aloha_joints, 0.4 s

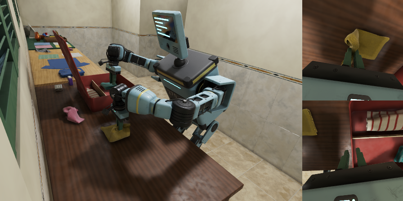R joints 134 60 -80 116 102 -103 47, 451 -292 200, 9 0 -100, 19 -98 2, 22. L joints 124 21 -89 84 95 -90 66, 556 71 93, -1 -6 -100, 5 -100 6, 9. Torso joints 355. Base. Camera 857 801 654, -50 -74 -45, -85 53 6
[2.167, 0.371, -1.555, 1.473, 1.662, -1.562, 1.155, 0.08, 2.340, 1.055, -1.402, 2.031, 1.772, -1.803, 0.816, 0.20, 0.355, 0.000, 0.000, 0.000]

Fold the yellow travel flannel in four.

[2.186, 0.201, -1.574, 1.331, 1.647, -1.629, 1.183, 0.07, 2.340, 1.056, -1.402, 2.031, 1.771, -1.803, 0.816, 0.20, 0.356, 0.000, 0.000, 0.000]
